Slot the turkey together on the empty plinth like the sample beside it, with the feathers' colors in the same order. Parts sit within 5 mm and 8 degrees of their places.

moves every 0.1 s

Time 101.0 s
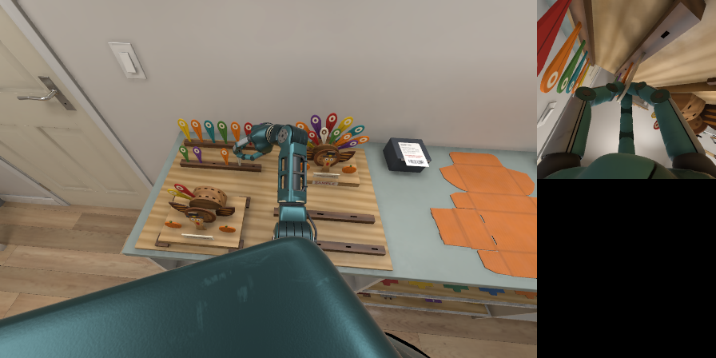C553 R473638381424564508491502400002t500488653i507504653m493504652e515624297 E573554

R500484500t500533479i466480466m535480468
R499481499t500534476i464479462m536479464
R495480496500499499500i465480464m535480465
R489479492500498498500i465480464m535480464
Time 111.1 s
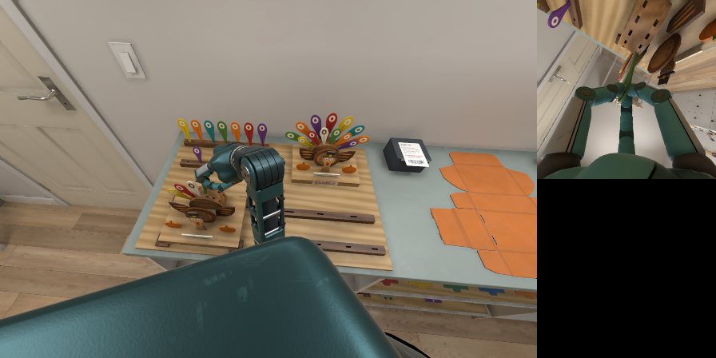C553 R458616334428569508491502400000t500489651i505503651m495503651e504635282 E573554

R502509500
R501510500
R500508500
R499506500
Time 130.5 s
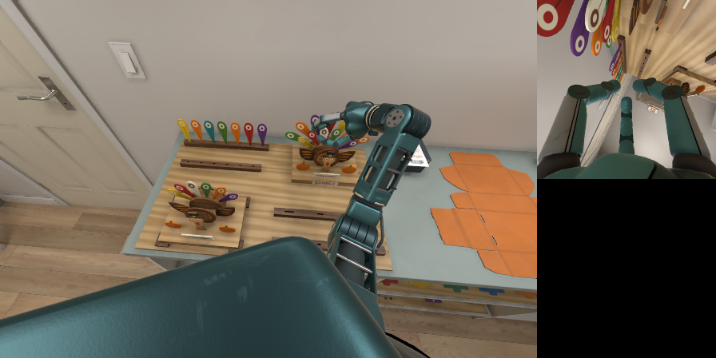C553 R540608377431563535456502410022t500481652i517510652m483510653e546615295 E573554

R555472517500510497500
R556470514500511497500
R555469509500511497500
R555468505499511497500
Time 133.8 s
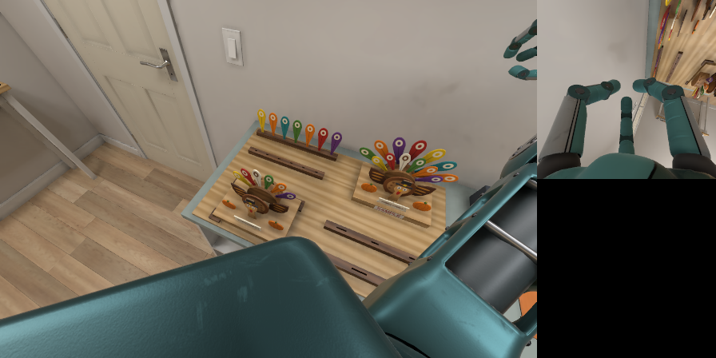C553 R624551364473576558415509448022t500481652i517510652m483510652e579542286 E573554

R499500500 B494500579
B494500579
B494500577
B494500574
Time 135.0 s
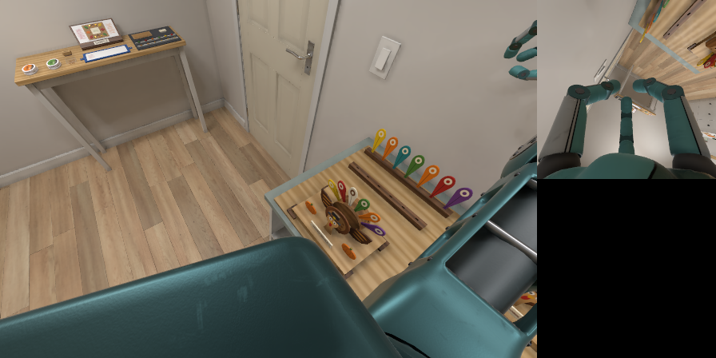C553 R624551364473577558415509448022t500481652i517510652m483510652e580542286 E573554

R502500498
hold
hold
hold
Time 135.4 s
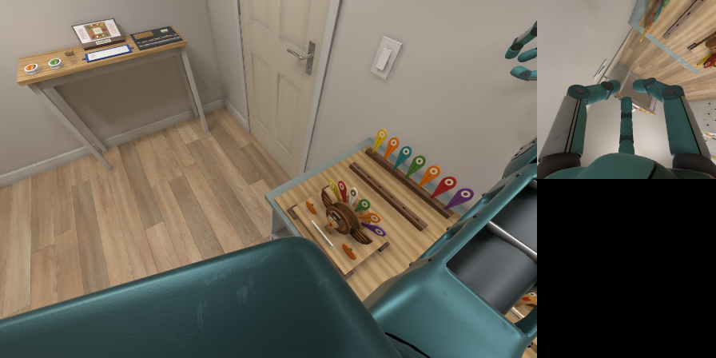C553 R624552364473576558415509448022t500481652i517510652m483510652e579542286 E573554

hold
E498500
E483500
E455500
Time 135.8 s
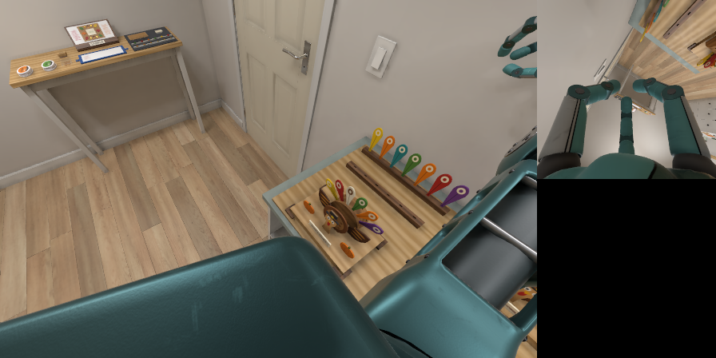C553 R619551368470576557417509445022t500481652i517510652m483510652e578542289 E571554

E421500
E391500
E372500
E367500
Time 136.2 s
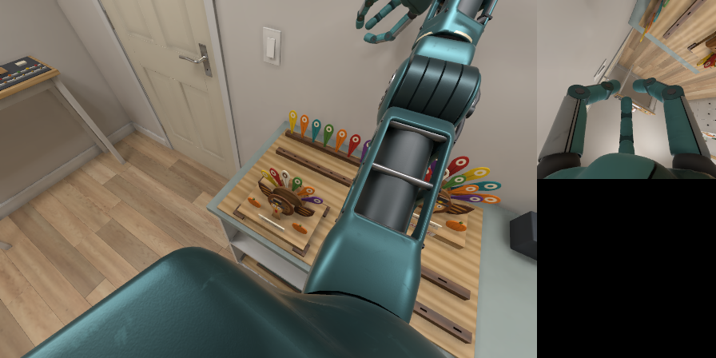C553 R545552407448576538450509414022t500481652i517510652m483510652e544542317 E544554

E378500
E403500
E438500
hold
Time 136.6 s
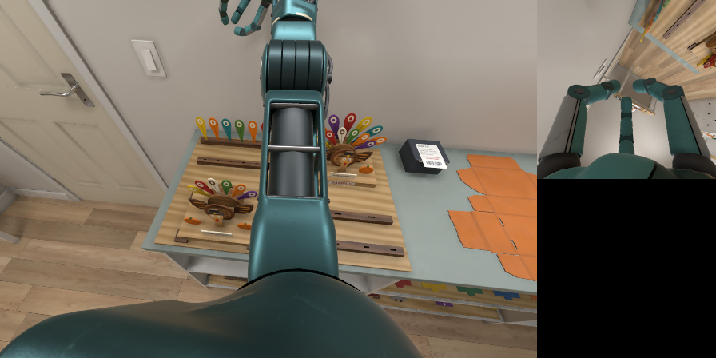C553 R477552410437576516487509401022t500481652i517510652m483510652e509542326 E522554

hold
hold
hold
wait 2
R500492500502500500500
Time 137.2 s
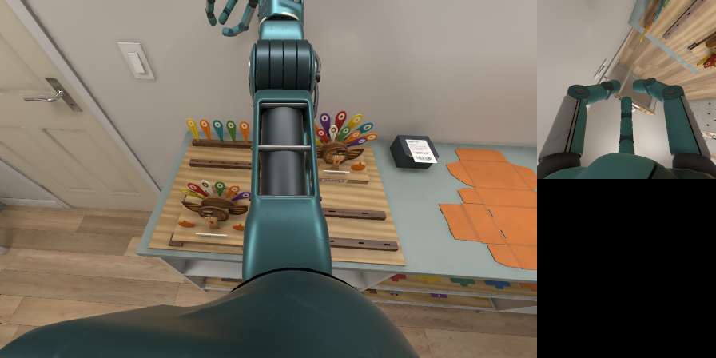C553 R469552409437576513491509401022t500481652i517510652m483510652e505542327 E520554

R500482500504500500500
R499473500506500500500
R498474501507500499500
R496504505505500498500
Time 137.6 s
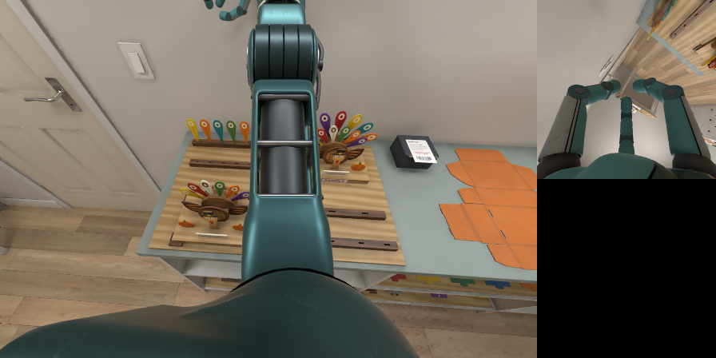C553 R469542410437575519491517402022t500481652i517510652m483510652e504536325 E520554

R495538511501499498500
R495560513498499498500
R495564510497500498500
R495565503497500498500
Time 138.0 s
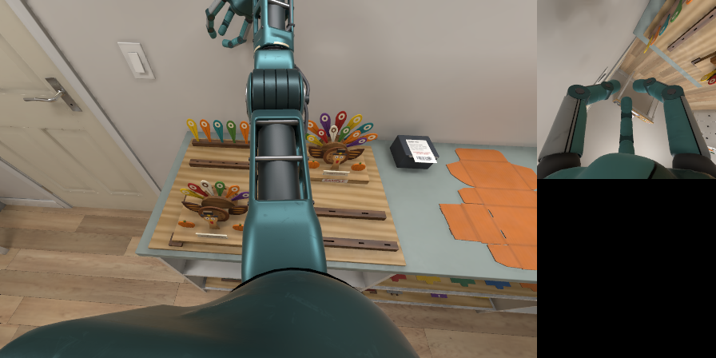C553 R466564413440578518492517402022t500481652i517510652m483510652e502555329 E520554

R495562498497499498500
R496561495497499498500
R496563494497500499500
R497564492497500499500
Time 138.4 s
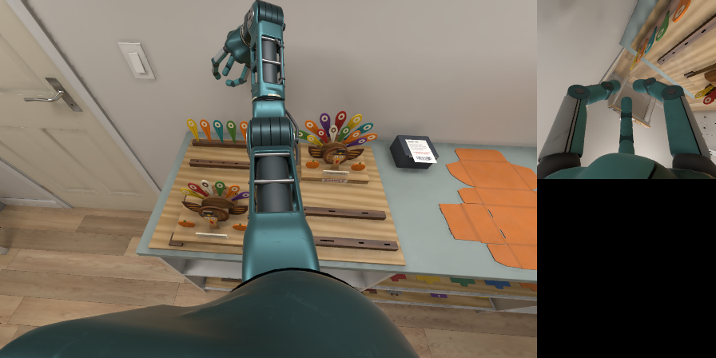C553 R464591412442580514493513401022t500481652i517510652m483510652e501578328 E520554

R497561490497499498500
R498555491
R499548492499500499500
R499538495
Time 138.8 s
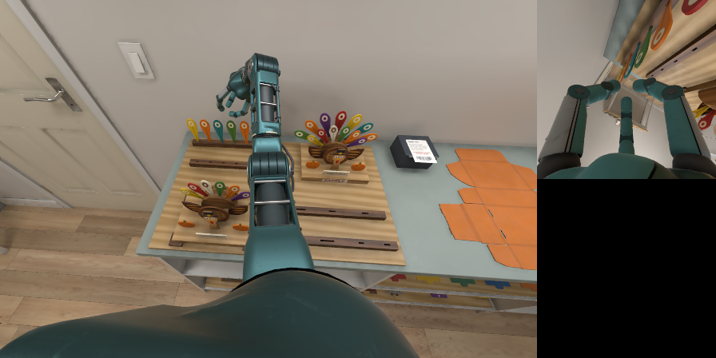C553 R464616408443582511494510401022t500481652i517510652m483510652e500596323 E520554

R499531498
R500526500
R501521501
R501516501
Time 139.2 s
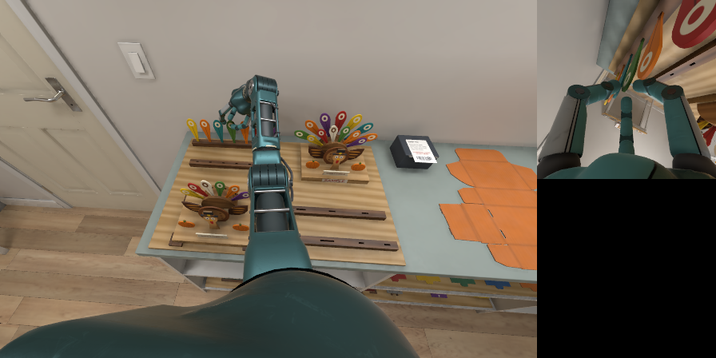C553 R464628408443582511494509401022t500481652i517510652m483510652e500601320 E520554

R500512501
R500507500
R500502500
hold
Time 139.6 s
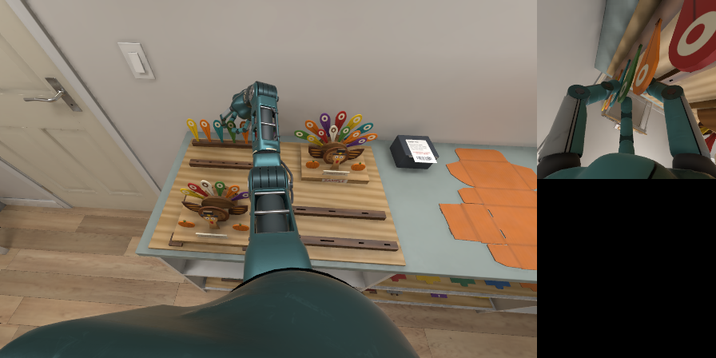C553 R464632408443582511494510401022t500481652i517510652m483510652e500602320 E520554

hold
R500500500t500502500i498499500m502499500
Rt500504500i496498500m504497500
Rt500504500
Rt500504500i496498500m505497500
Rt500504500i496498500m505497500
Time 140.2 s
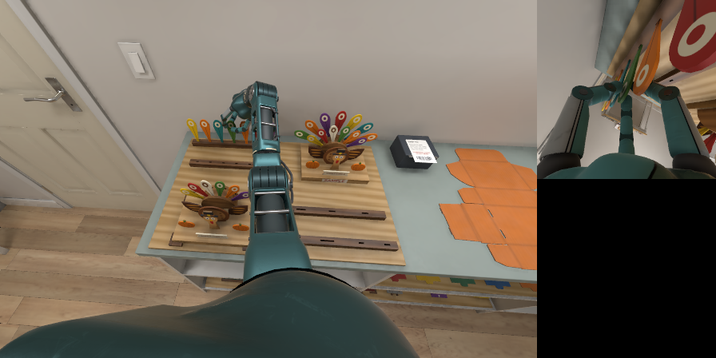C553 R464632408443582511494510401015t500485652i514508652m486508653e500602320 E520554

Rt500504500i496498500m505497500
R500499500t500505500i496498500m505497500
R500496500t500499500i496498500m501499499
R500492500i496497500
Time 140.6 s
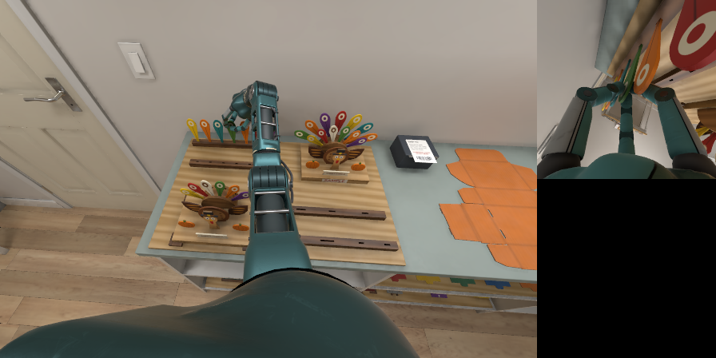C553 R464631408443582511494510401007t500488653i510506653m491505654e500602320 E520554

R500488500t500499499i495497500m500500499
R500484500t500502499i499499499
R499481499t500514493i486492490m515491491
R495478498498499498500t500526485i473484476m529483477
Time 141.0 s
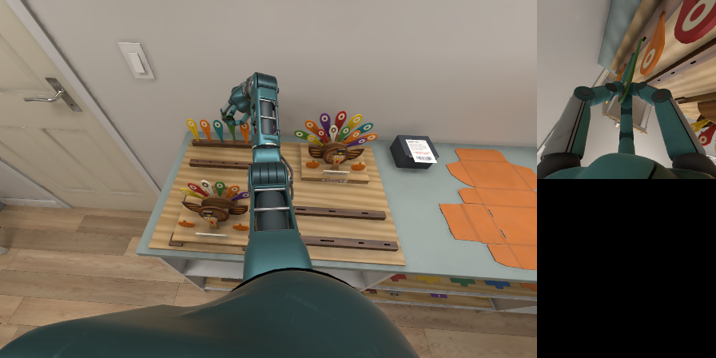C553 R463624408443582511494510401003t500487652i506504652m492505652e500599321 E520554

R489478495496498496500t500532477i465480464m536479464
R476484489494498491500t500531478i466480466m534480466
R463493482492497486500i466480466
R454501473490497482500t500530479
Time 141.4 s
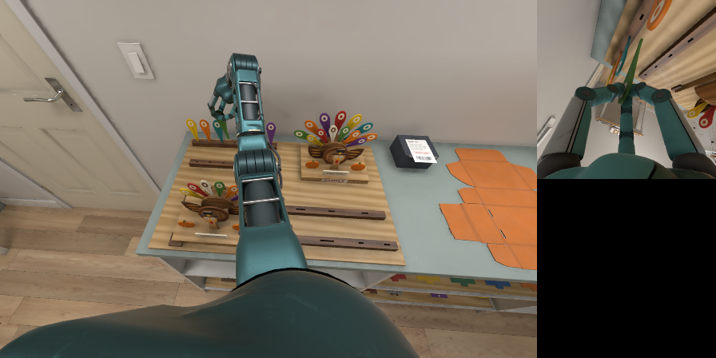C553 R456618404452587504497503400000t500489651i505503651m494503651e491591323 E520554

R451507467489498479500
R451509461491498476500
R455509457493498475500
R459508454495498475500
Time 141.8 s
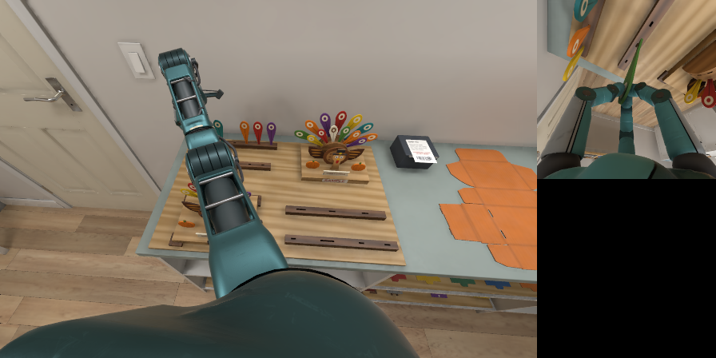C553 R436621388483598490500490401000t500489651i505503651m494503651e469584318 E520554

R461506451497498474500
R464505448500499473500
R468505447503499474500
R473509448506499476500
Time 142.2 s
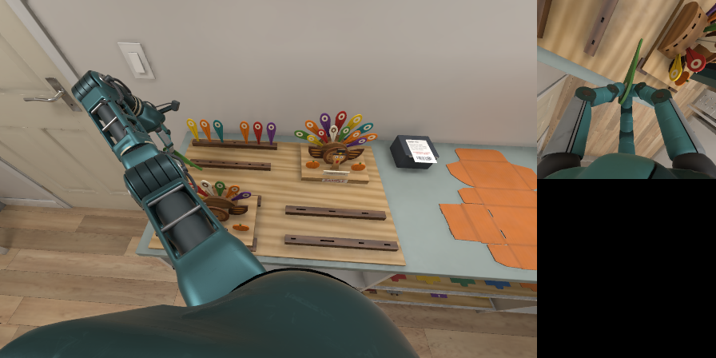C553 R421624365522597488497489401000t500489651i505503651m494503651e448581304 E520554

R480513453507499478500
R490518464506499484500
R499522476505499490500
R504521487503500494500
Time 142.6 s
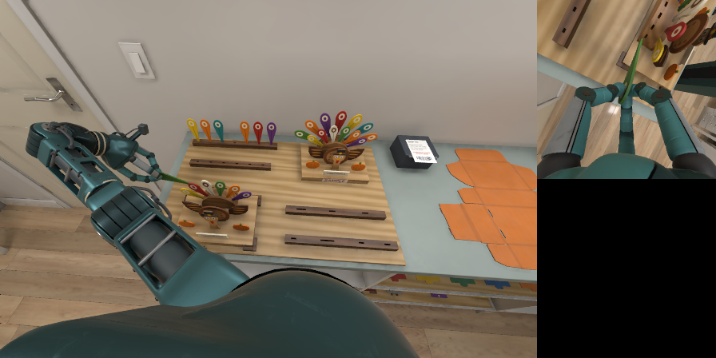C553 R416632347550587500497501400000t500489651i505503651m494503651e440590291 E520554

R506515494
R504508498
R502502500
hold
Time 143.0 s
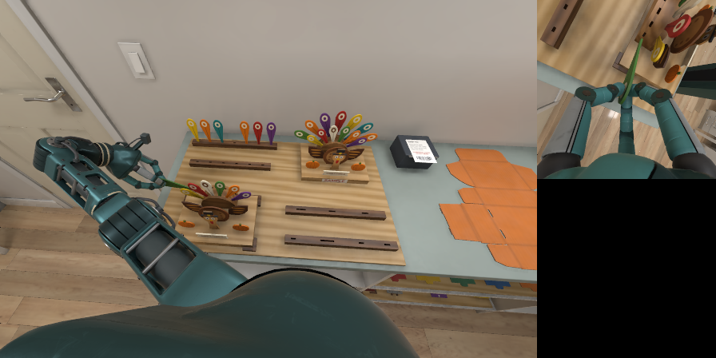C553 R417636345552586500497502400000t500489651i505503651m494503651e440594289 E520554

hold
R504501499
R508502498
R509502498
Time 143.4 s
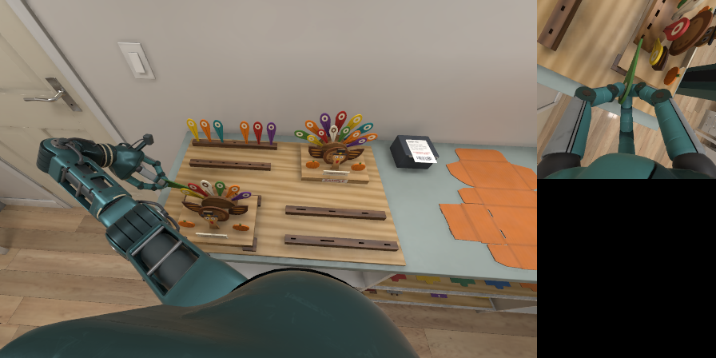C553 R419636344552586500497502400000t500489651i505503651m494503651e442597289 E520554

R507502499
R506502500
R505503500
hold
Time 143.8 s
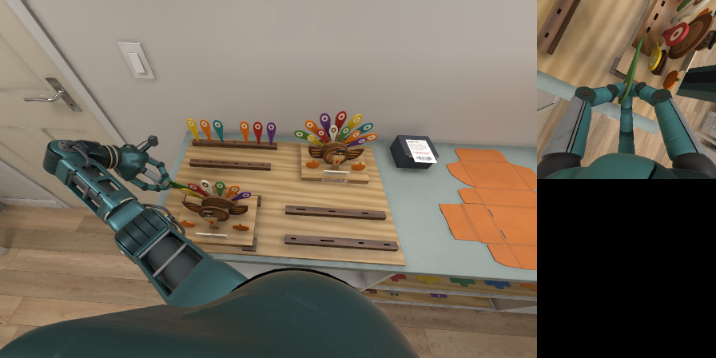C553 R421637344552586500497502400000t500489651i505503651m494503651e444601289 E520554

R501500500
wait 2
R507502501500502501500
R513504503499503501500
R514505502
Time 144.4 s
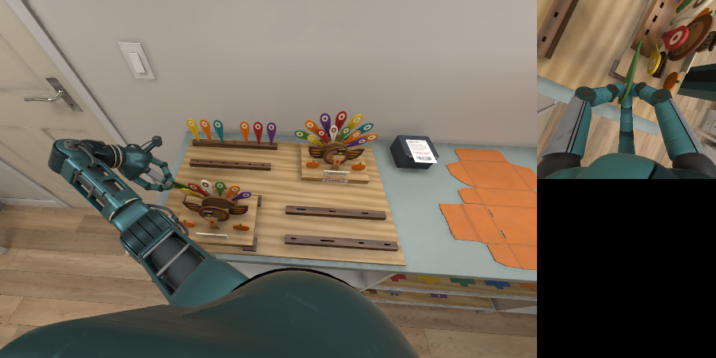C553 R424638345551586498494501400000t500489651i505503651m494503651e445603289 E520554

R511504500
R506502499
hold
R501500500
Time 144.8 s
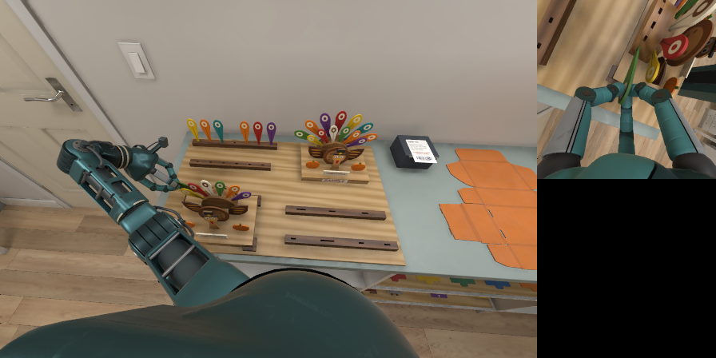C553 R427639345551586498494501400000t500489651i505503651m494503651e447606289 E520554

hold
Rt500523485i473484476m527484476
Rt500508496i490494494m510494494
R500500500t500499500i501500500m499500500
Rt500499500
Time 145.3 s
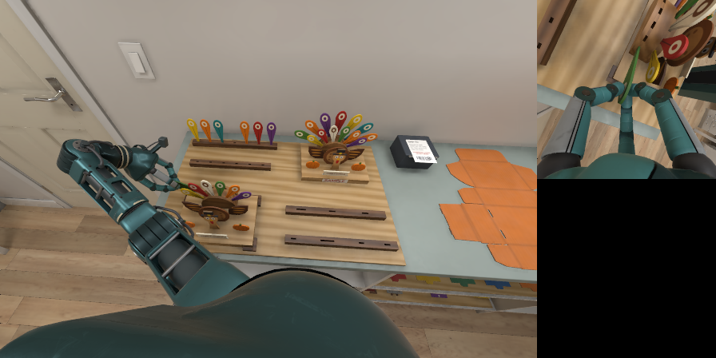C553 R427639345551586498494501400001t500487652i506503651m493504651e447605289 E520554

R500499500t500499499i501501499m499501499
R496498501t500499499i501501499m499501499
R492495501t500495500i506503500m494503500
R490486502500500501500t500493500i508505501m492505501
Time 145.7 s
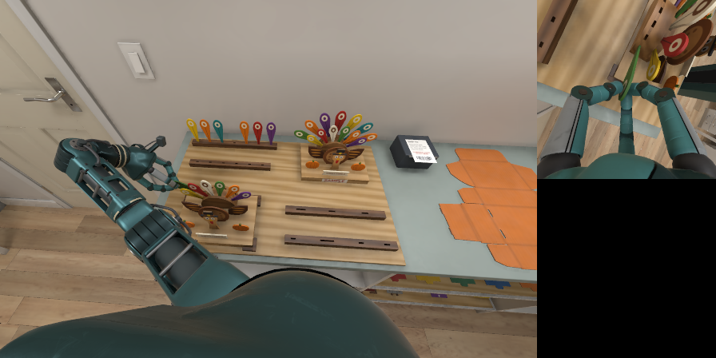C553 R425638345551586498494501400007t500484652i508505651m491505651e445603290 E520554

R490478505500500502500t500494501i508505502
R492470511500499503500t500499500i505503501m495503501
R495464518500499505500m498501501
R500464532500498509500t500502500
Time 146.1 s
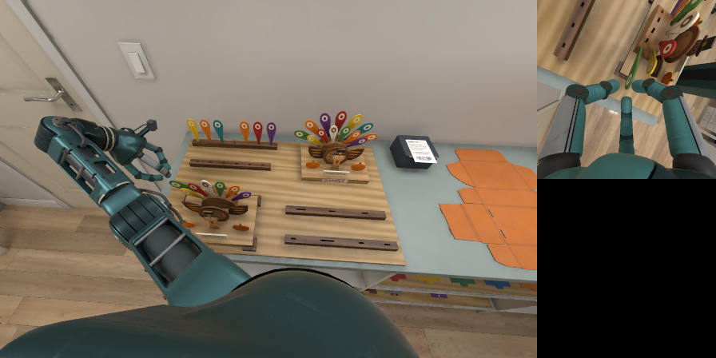C553 R421626350547588498495501400022t500480652i516509652m484509652e443593294 E520554

R505469544500496512500
R511479551501496515500
R515488555502496518500
R518495556504497520500
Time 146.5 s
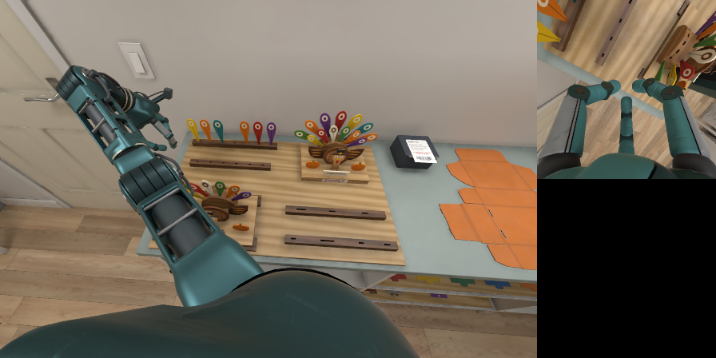C553 R424616371527596501501501400021t500481652i516509652m484510652e450581306 E520554

R520499556506498521500
R522502555507499522500
R524504553508500522500
R524508546508501521500
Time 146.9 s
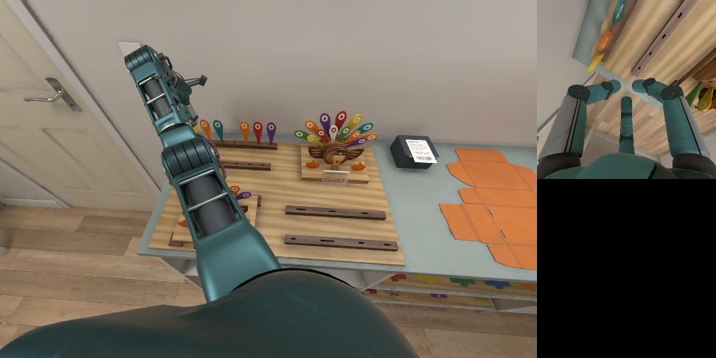C553 R432616396495599509501509400021t500481652i516509652m484509652e465580317 E520554

R522511537507502518500
R516517525505502512500
R509522514503502507500
R503522506502501503500
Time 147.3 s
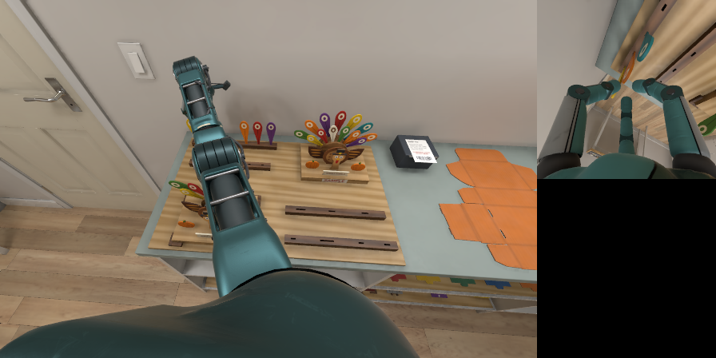C553 R438623408476596516495516401021t500481652i516509652m484509652e475584321 E520554

R500520503
R500517501
R501513501
hold
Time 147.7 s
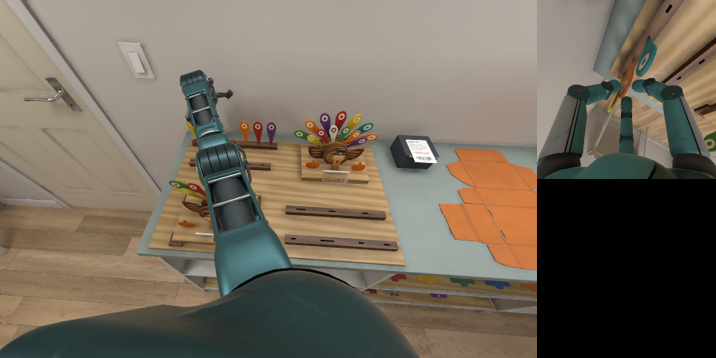C553 R439631409475595517495516401021t500481652i516509652m484509652e476587321 E520554

R500502500
hold
hold
Rt500502500i498499500m502499500
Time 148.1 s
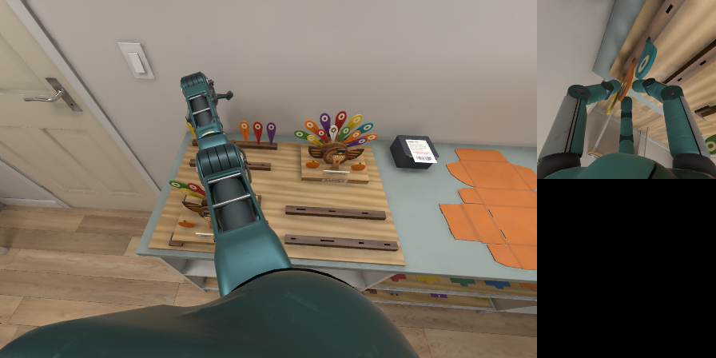C553 R439631409475595517495517402021t500481652i516509652m484509652e476587320 E520554

R501501500t500504500i496498500m504498500
Rt500504500m504498500
Rt500504500i496498500m504497500
Rt500504500i496498500m504497500
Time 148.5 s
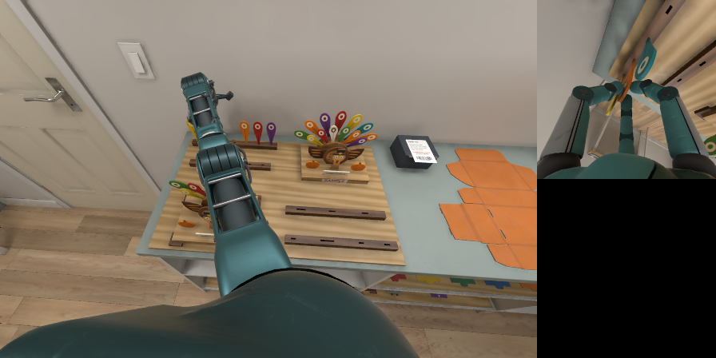C553 R439632409475595517495517402013t500485652i513507652m487507653e476587320 E520554

Rt500504500i496498500m504497500
R500498500t500500501i496498500m505497500
R500495500t500499500i496498500m505497500
R500492500i495497500m501500500
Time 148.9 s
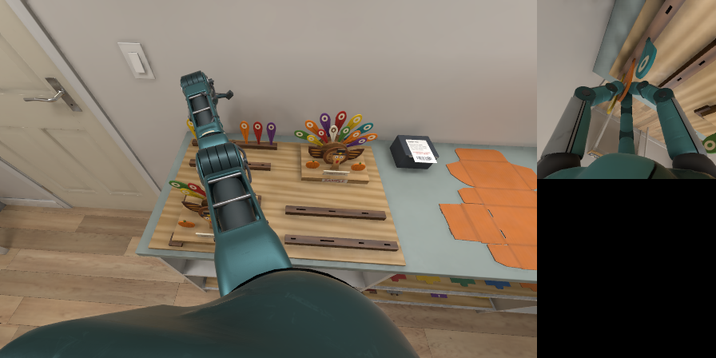C553 R439630409476595517495517402006t500485653i509505653m492504653e476586321 E520554

R500488500i495497500
R500484500t500508497i492496495m509495495
R500483500t500520489i478488482m525486482
R500488500t500530480i468481467m536479467
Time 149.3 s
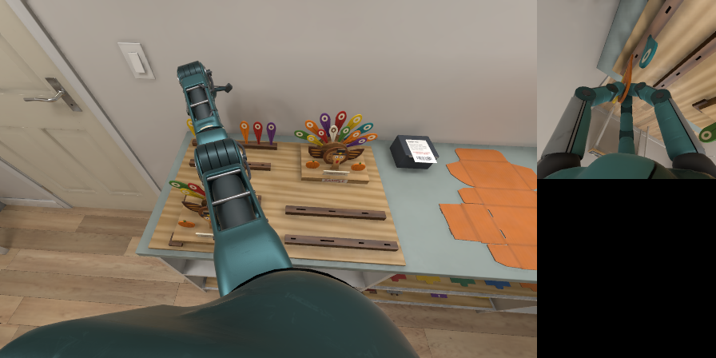C553 R439624409475595518495517402000t500488652i505503652m494503652e476584321 E520554

Rt500531477i465480463m537479462
Rt500530479i466480465
Rm536479463
hold
R500497500e500497500
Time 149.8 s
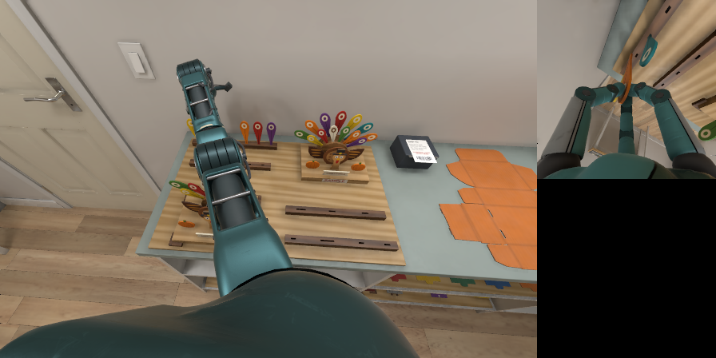C553 R439624409476595517495517402000t500489651i505503651m495503652e476584321 E520554

R500491499e500491500
R500484499e500485500
R500479500e500480500
R500474500e500477501
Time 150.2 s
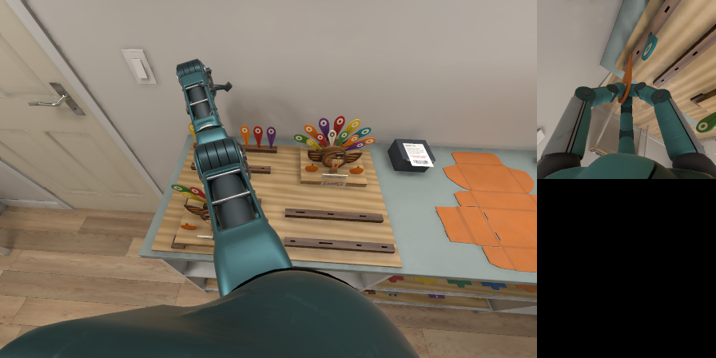C553 R439623409475595517495517402000t500489651i505503651m495503652e476584321 E520554

R500476500e500478501
R500480500e500481500
R500483500e500483500
R500483500e500483500
